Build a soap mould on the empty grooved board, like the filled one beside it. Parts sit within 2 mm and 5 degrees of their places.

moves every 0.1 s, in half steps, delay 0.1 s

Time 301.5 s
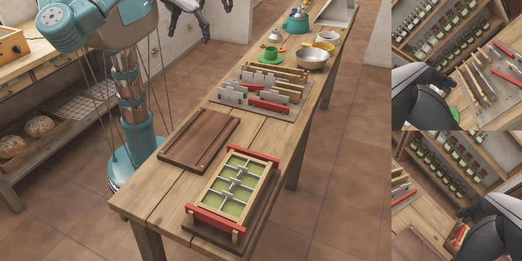C540 R488589465500600500591500458096t515488623i521606624m504606625e411568434 L511600557500600500409500542096t515512623i521394624m504394625e469605612

hold
B502496496
B506485486
B512470473
B516458462
B519450456
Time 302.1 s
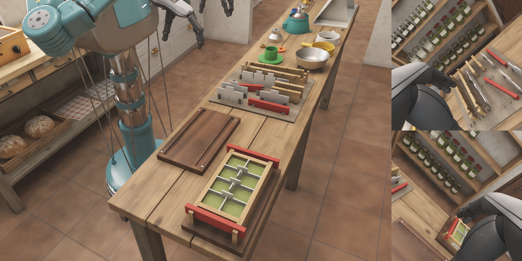C540 R482589452500600500588500453096t515488623i521606624m504606625e406568427 L510600543500600500412500547096t515512623i521394624m504394625e471605602

B520448453
B519451456
B515459463
B511470473
B506485486
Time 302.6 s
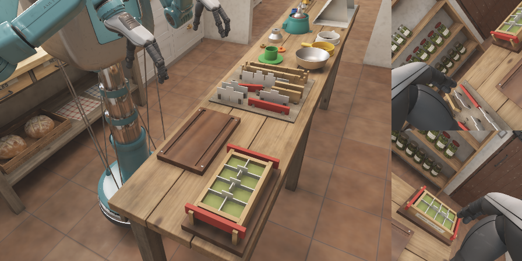C540 R461589413500600500579500439096t515488623i521606624m504606625e381568401 L503600498500600500421500561096t515512623i521394624m504394625e474605563

hold
hold
hold
hold
hold
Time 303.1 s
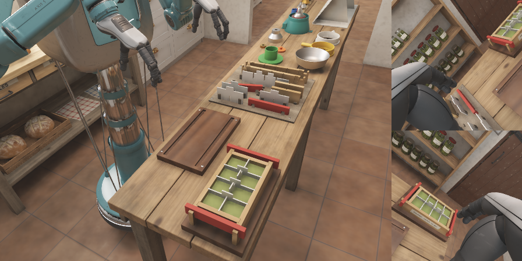C540 R459589411500600500579500438096t515488623i521606624m504606625e377568398 L503600495500600500421500562096t515512623i521394624m504394625e474605558

hold
hold
hold
hold
hold
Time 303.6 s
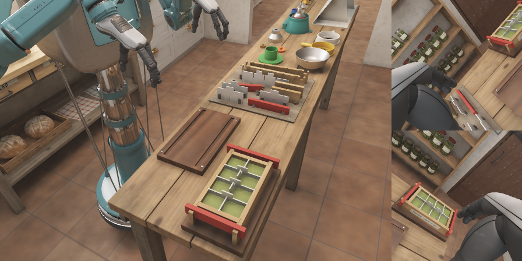C540 R459589411500600500578500438096t515488623i521606624m504606625e377568398 L502600495500600500422500562096t515512623i521394624m504394625e474605558

hold
hold
Re503504497 Le517500502
Le552490518
Le573478530
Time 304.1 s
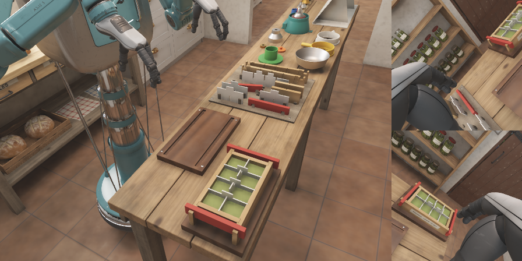C540 R459589411500600500579500438096t515488623i521606624m504606625e377568398 L502600495500600500422500562096t515512623i521394624m504394625e475605558

Le571474528
R500498500 L500498500e559476521
Re507508496 Le551478514
Le544480512
Le535484508
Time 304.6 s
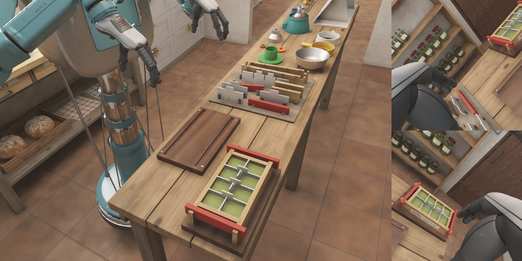C540 R459589411500600500578500438096t515488623i521606624m504606625e379570397 L502600495500600500421500562096t515512623i521394624m504394625e492599564

L500500500e528488506
Le521490503
R500502500
hold
hold
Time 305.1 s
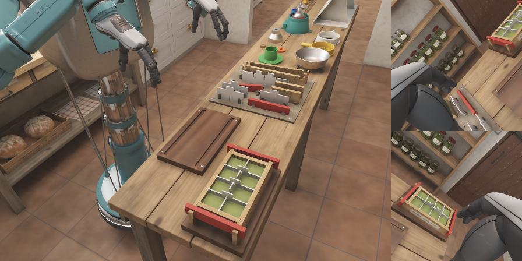C540 R459589411500600500579500438096t515488623i521606624m504606625e380572396 L502600495500600500421500562096t515512623i521394624m504394625e499596566

hold
R500500500
Li501500500
Li502500500m501500500
Lm502500500
Li502500500
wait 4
R498500484500496500500 L512504505500494500500t500496501i500508501m500505500e515488513
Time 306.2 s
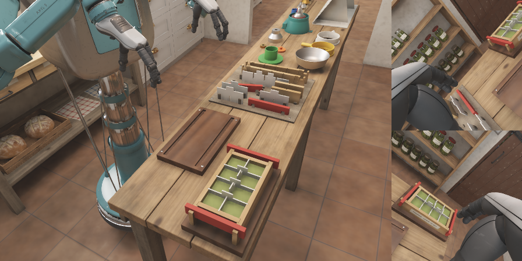C540 R459589411500600500578500438096t515488623i521606624m504606625e380572396 L502600495500600500422500562096t515512623i524395624m506394625e499596566

R496500466500492500500 L523508511500486500500t500490501i500513501m500511500e523476525
R494500448500488500500 L537512518500478500500t500489501i500514501m500512500e522472532
R493500436500486500500 L546514522500472500500t500487500i500511500m500512500e517474535
R492500426500484500500 L558520527500466500500t500488500i500511500m500512500e509484535
R491500422500482500500 L567524531500464500500t500488500i500511500m500512500
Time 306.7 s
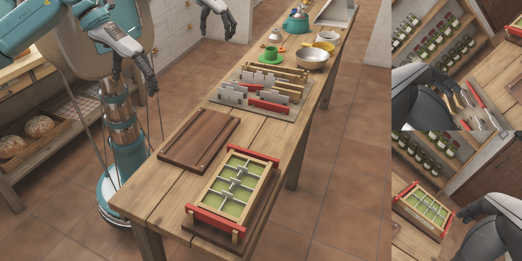C540 R457589399500600500584500446096t515488623i521606624m504606625e373569395 L511603499500600500412500547074t515498624i524411626m506408625e503591572

R491500422500482498500 L570528532500462500500t500487500i500511500m500512500
R492500424500484498500 L570530532500462498500t500488500i500512500m500512500
R491500428500484500500 L570532532500462498500t500489500i500512500m500512500
R493500438500486500500 L572534532500462500500t500490500i500513500m500512500
R494500452498490500500 L570536532500460500500t500491500i500506500m500511500
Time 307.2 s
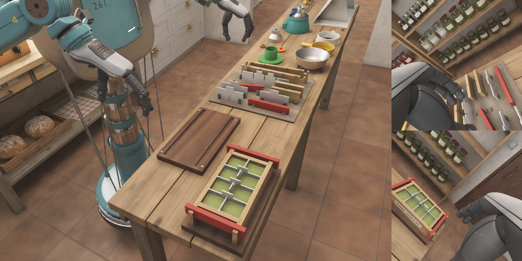C540 R455589379500600501592500460096t515488623i521606624m504606625e365565394 L530610507500600500401500514038t515481624i524429626m506427625e502590579

R498500466498492500500 L567536531500460498500t500491500i500505500m500505500
R498500484 L565538531500462498500t500497500m500504500
L565540530502462500500t500496500
R500500500 L560542529502462500500t500498499i500503499m500503499
L558542527500462498500t500492498i499505498m500505498e502502483
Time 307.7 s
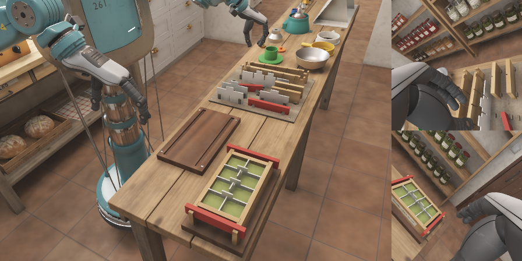C540 R454589373500600500593500464096t515488623i521606624m504606625e365564393 L548621516499600500402500478022t515472625i524436626m506435625e501592578

L556542526500462498500t500499500i500501500m500501500
L553542524500462498500i500498501
L546544522500462498500
L542544519500462498500
L537546516500462500500
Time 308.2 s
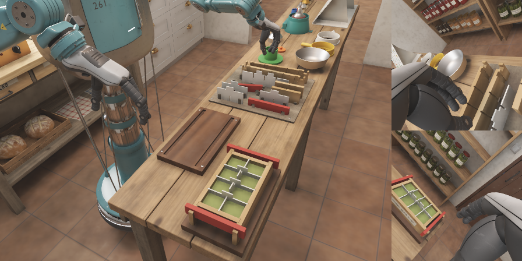C540 R455589373500600500593500464096t515488623i521606624m504606625e365564393 L561632522500600500416500445018t515470624i524436626m506437625e501593571

L532546515502462500500
L528544512501462498500
L520542507500464498500
L512536505500470500500
L505528503500476500500
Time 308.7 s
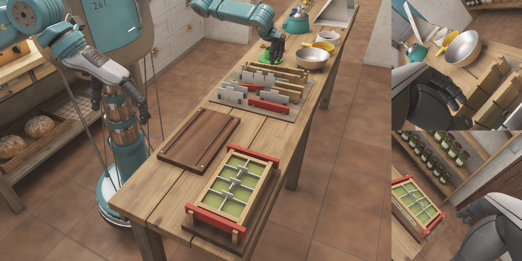C540 R455589373500600500593500464096t515488623i521606624m504606625e365564393 L569644525500600500440500420019t515470624i524436626m506437625e502594559

L502520501500482498500
L500514502500488500500
L500508500
hold
hold
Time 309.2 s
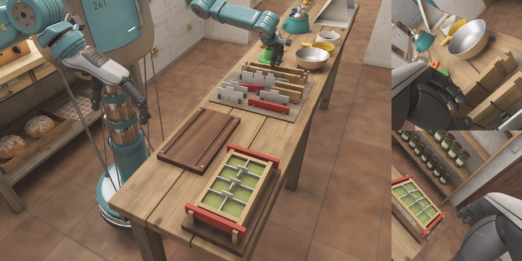C540 R455589373500600500593500464096t515488623i521606624m504606625e365564393 L569648526500600500449500414019t515470624i524436626m506437625e502593553

hold
L500504502
L501510504
L499516502
L498522500
L500526500
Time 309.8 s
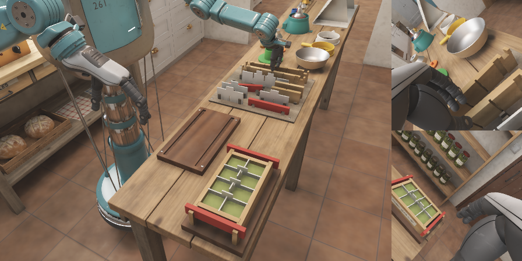C540 R455589373500600500593500464096t515488623i521606624m504606625e365564393 L569651526500600500449500414019t515470624i524436626m506437625e502594553

L502528500
L500522500
L500516500
hold
hold
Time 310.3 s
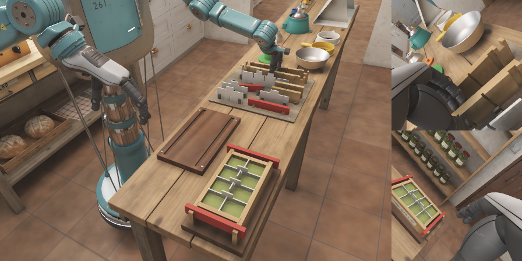C540 R454589373500600500593500464096t515488623i521606624m504606625e365564393 L569657526500600500449500414019t515470624i524436626m506437625e501594551

hold
Lt500497500i500504500m500503500
Lt500495500i500507500m500505500
hold
Lt500495500i500507499m500505500
Lt500501500i500504499m500505500
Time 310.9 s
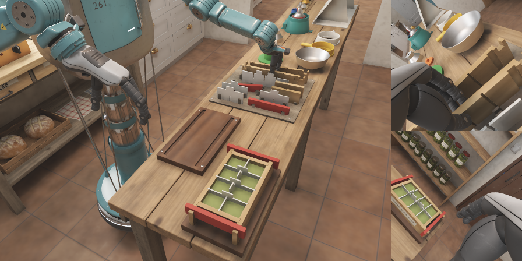C540 R454589373500600500593500464096t515488623i521606624m504606625e365564393 L569657526500600500449500414010t515467625i524442626m506441625e501594550

Li500502499m500505500
Lt500495498i499503499m500501499
Lt501489497i499504499m500501498
Lt501486497m500501498
L500494500t501489497i499505498m500503498
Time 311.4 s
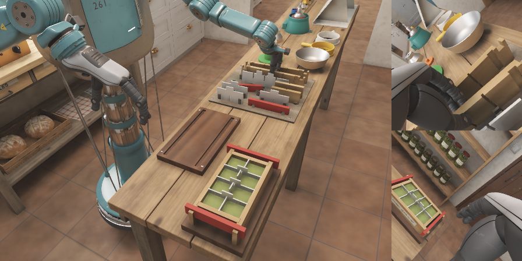C540 R455589373500600500593500464096t515488623i521606624m504606625e365564393 L569657526500600500449500414008t515467624i524444626m506443625e501594551

L500486500
L500472500m500505498
L500458500
L500442500
L500432500
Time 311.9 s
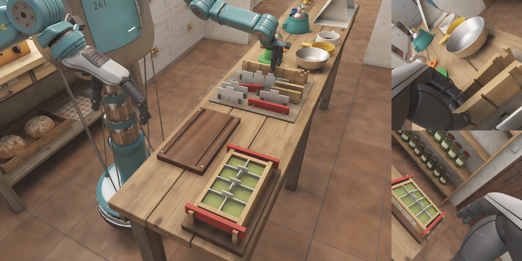C540 R455589373500600500593500464096t515488623i521606624m504606625e365564393 L569650526500600500449500414008t515466624i524443625m506443625e501594553

L500430500
L500436498
L497452495500510500500
L493468487500524500500
L482478476500532500500
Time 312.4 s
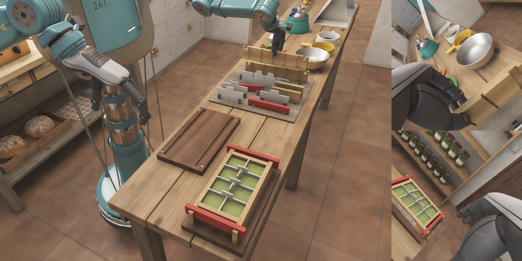C540 R455589373500600500593500464096t515488623i521606624m504606625e365564393 L569634526500600500445500417008t515466624i524444625m507443625e503592556

L472476462500534500500
L460478444500536500500
L452480429500538500500
L446486421500536502500e496506483
L443488417500534502500e496504474
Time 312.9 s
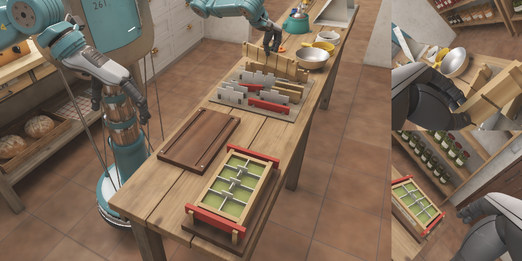C540 R454589373500600500593500464096t515488623i521606624m504606625e365564393 L559628512501600500421500439008t515466624i524444625m507443625e501594558

L440490414500532500500e492506467
L439490412500532500500
L438494414500530500500
L440496414500528500500
L440498414500528500500
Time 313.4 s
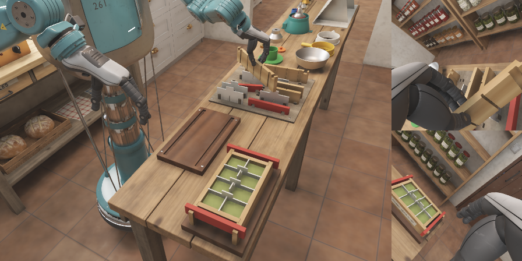C540 R455589373500600500593500464096t515488623i521606624m504606625e365564393 L543627489501600501407501464008t515466624i524444625m507443625e499596549

L440498414499528502500
L440500414499528502500e486496452
L440502414498530500500
L440504414500530500500
L438506414500530500500
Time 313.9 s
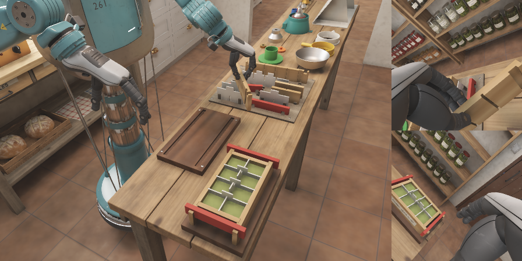C540 R455589373500600500593500464096t515488623i521606624m504606625e365564393 L527627466500600500400500490008t515466624i524444625m507443625e495596536

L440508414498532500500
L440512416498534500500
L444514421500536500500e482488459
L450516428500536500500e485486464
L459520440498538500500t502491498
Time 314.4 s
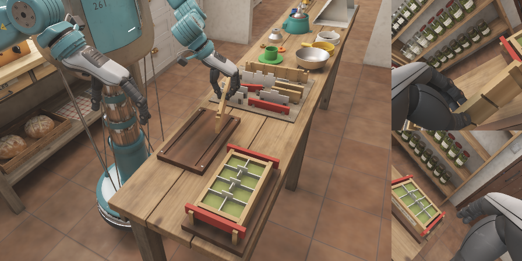C540 R454589373500600500593500464096t515488623i521606624m504606625e365564393 L511630444500600501402500521008t515466624i524444625m507443625e488594523

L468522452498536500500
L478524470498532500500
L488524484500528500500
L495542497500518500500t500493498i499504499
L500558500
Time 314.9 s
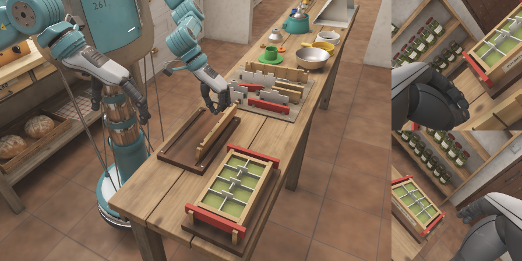C540 R455589373500600500593500464096t515488623i521606624m504606625e365564393 L505636435501600500412500548000t517459623i523448624m506447624e486593520

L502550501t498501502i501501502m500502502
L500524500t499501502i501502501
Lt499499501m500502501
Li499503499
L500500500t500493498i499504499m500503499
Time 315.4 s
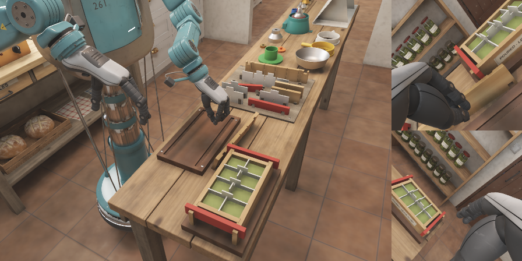C540 R454589373500600500593500464096t515488623i521606624m504606625e365564393 L505644435500600500413500549000t515459625i524449626m506449625e484595521

Lt501491497i498505498m500504498
L506500501499500502500t501494498i499502499m500501499
L515500503498500507500t500504500i501493501m500493500
L526500506494500510500t500513500i501487500m500491499
L535502508491502514500t500515500i501486500m500489500
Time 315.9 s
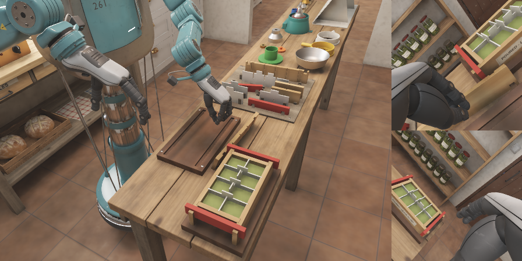C540 R454589373500600500593500464096t515488623i521606624m504606625e365564393 L507644435497600499413498549000t515459624i524447626m506446625e485595521

L544502510490502519500i500487500m500489500
L552502512489500523500t500506500i499494500m500492501
L552504510489500521500
L545506508490500519500
L541510509492500516500
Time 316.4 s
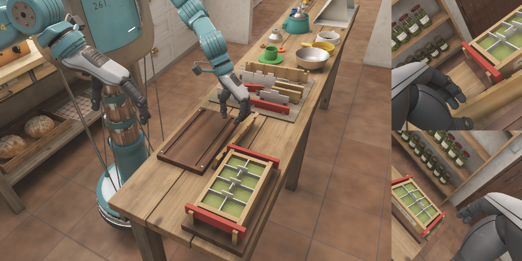C540 R455589373500600500593500464096t515488623i521606624m504606625e365564393 L518645437480597490415488551024t515472624i523433626m506434625e491594526

L539514509490500517500
L541518509490502517500
L541520509492502516500
L532518507493500514500
L522512505495500512500
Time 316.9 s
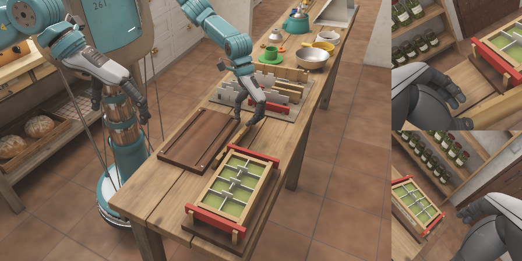C540 R455589373500600500593500464096t515488623i521606624m504606625e365564393 L528649439465592482418479553024t515473624i523434626m506433625e495591527

L513506503
hold
hold
hold
L498508499
L495516497
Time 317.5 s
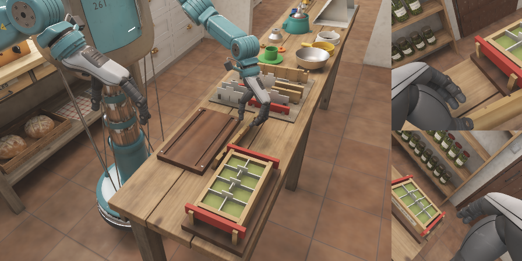C540 R454589373500600500593500464096t515488623i521606624m504606625e365564393 L530650439461590481419477553024t515473624i523434626m506433625e495589526

L490522494500500502500
L488524495
L488524495
L488528495
L488528493
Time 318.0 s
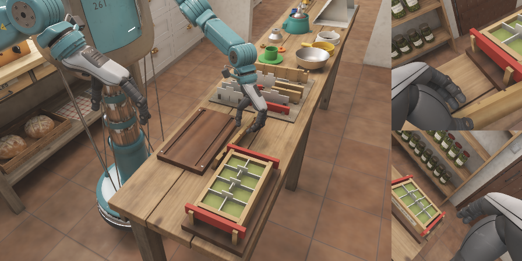C540 R455589373500600500593500464096t515488623i521606624m504606625e365564393 L528656438460590481419476553024t515473624i523434626m506433625e493589523

L488526495
L491518496
L496512499
L498506499
hold
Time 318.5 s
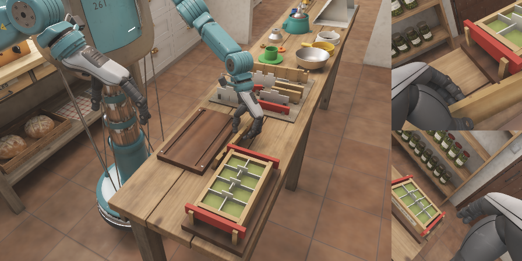C540 R455589373500600500593500464096t515488623i521606624m504606625e365564393 L526662437460590481419476553024t515473624i523434626m506433625e491589519

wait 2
Lt500495500i500506500m500505500
hold
Lt500495500i500506500m500505500
Lt500496500i500506500m500505500
Lt500496500i500506500m500505500
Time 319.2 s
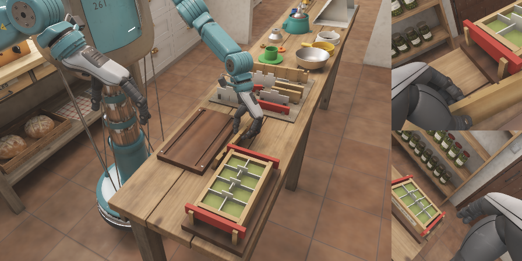C540 R454589373500600500593500464096t515488623i521606624m504606625e365564393 L525662437461590481419476553015t515468624i523439626m506438625e490589519

Lt500496500i500506500m500505500
Lt500501500i500502499m500505500
Lt500498500i500503499m500501500
Lt500493498i499504498m500502499
Lt501487496i499506498m500502498
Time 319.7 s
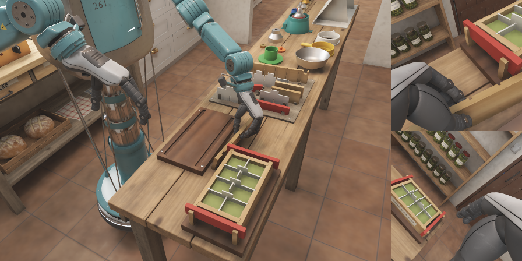C540 R454589373500600500593500464096t515488623i521606624m504606625e365564393 L526662437461590481419476553010t515468625i524444626m507444626e490589519

Lt501486495i499507498m499504497
Lt501487496
Lm499505498
Li498508497
Lm500505498
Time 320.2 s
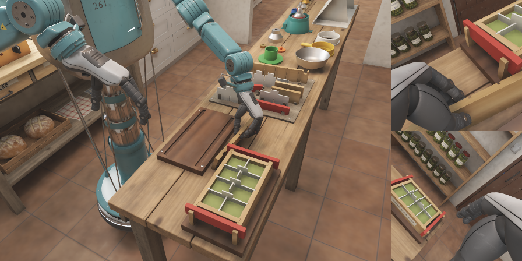C540 R455589373500600500593500464096t515488623i521606624m504606625e365564393 L525662437460590481419476553007t515466624i524444626m506443625e490589519

hold
hold
L498496500
L497490503
L493480504
L491474506
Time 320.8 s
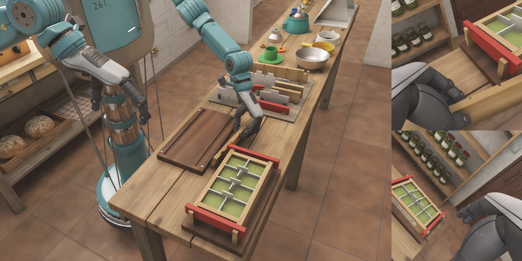C540 R455589373500600500593500464096t515488623i521606624m504606625e365564393 L525661437461590481419476553007t515466624i524444626m506443625e491590520

L491474506
L491474504
L491470504
L491462506
L489448507e515502527
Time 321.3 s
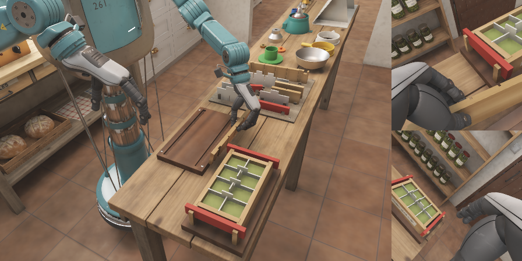C540 R455589373500600500593500464096t515488623i521606624m504606625e365564393 L523654438461590481419476553007t515466624i524444626m506444625e492593527

L487438507e519500526
L487434507e516498523
L487440507e512496516
L489450505
L493464504
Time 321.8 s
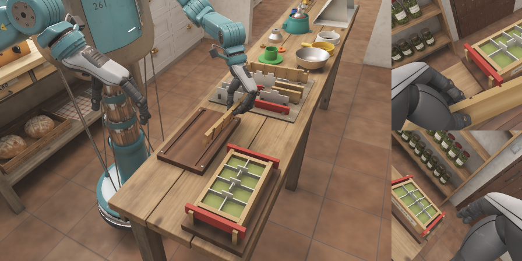C540 R455589373500600500593500464096t515488623i521606624m504606625e365564393 L520639440461590481419476553007t515466624i524444626m506443625e496593533

L496482501
L500494500
hold
hold
hold
hold
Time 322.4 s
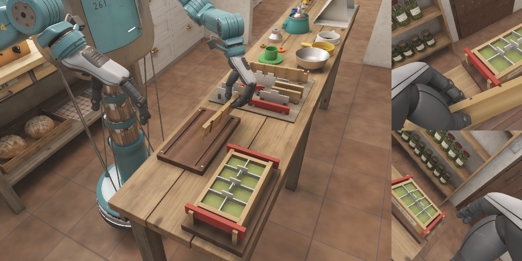C540 R455589373500600500593500464096t515488623i521606624m504606625e365564393 L519634441461590481419476553007t515466624i524444626m506443625e497593533

Ri501500500m501500500 Lt502487496
Ri502500500m502500500
hold
Ri502500500
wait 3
R503502505503500497500t500502501i500494501m500497500 L499496502496498501500
R506502509509502496500t500508501i500489501m500492500 L499492504491498504500
R510504516517502492500t500512501i500486501m500488500 L498486507485498508500
R513504521520502489500t500513501i500488500m500488500 L498480507482498509500
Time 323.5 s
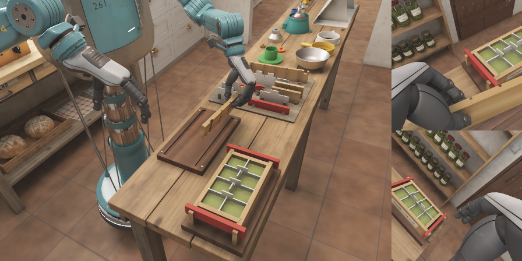C540 R455589374501600503593500463096t515490624i524599625m506603625e365565393 L518633441460589478419476553007t515466624i524444626m506443625e496594535

R519506526525504486500i500489500m500488500 L494478510478498512500
R522508532531504482500t500505499i500489500m500488500 L495474512476498512500
R523510534532504480500t500503498i500489500m501488500 L495474512475498514500
R523510534532504480500t500507499i500489500m501488500 L495476512475498514500
R523510534533504482500t500511500i500488500m500488500 L495476512474496512500
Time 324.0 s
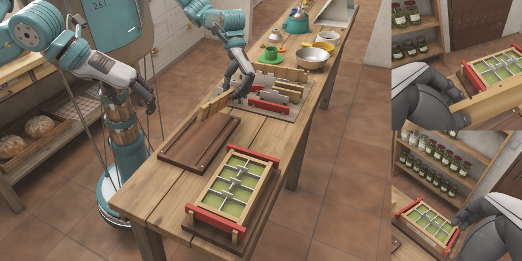C540 R461591382515595526592496460064t515504625i524581626m506584625e364569395 L517627443452578460420479556007t515466624i524444626m506443625e495598544

R523512536535504481500t500511500i500494500m500488500 L495474512474496512500
R523512536533504482500t500511500i500494500m500495500 L494474510475498514500
R523512534532504480500t500511500m500495500 L494476510475498514500
R523512534532504480500t500499500i500498500m500499500 L494478510474496512500
R523512536533504482500t500506499i499495499m500494499 L492476510474496512500t503487496m500504499
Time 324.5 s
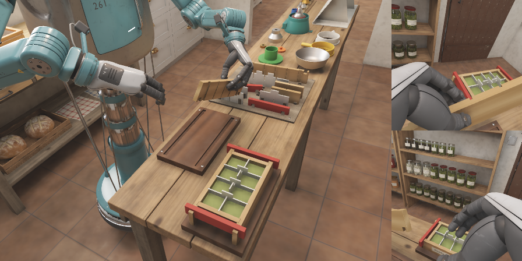C540 R468593393532579552589493455036t515519624i524569626m507571625e364577399 L515620445444560443421483559007t515466624i524444626m506443625e492602552

R523512536533504482500t500502500i500500499m500499500 L492476510475498514500
R523514536535504481500t500505500 L494476510475498514500
R524514537535504481500t500502500i500501500m499500500 L494478510474498512500
R524514537532504480500t501510498i500495499m500495498 L492476508474496512500
R524514537532504480500t500502500i500500501m500501500 L492476508475496514500
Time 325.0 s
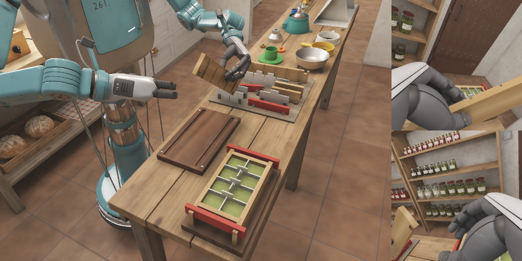C540 R474595403546553572586493450030t515523624i524568625m506568625e365588406 L513613447440539430421487560007t515466624i524444626m506443625e487606558

R524514537533504482500t500506499i500499500m500499499 L492476508475498514500
R525514537533504482500t499497501i500503501m500503501 L494478510474498512500
R525514537533504482500 L494478510474498512500
R524514539533504482500 L494476508474496512500
R524514539533504482500 L491478506477496514500
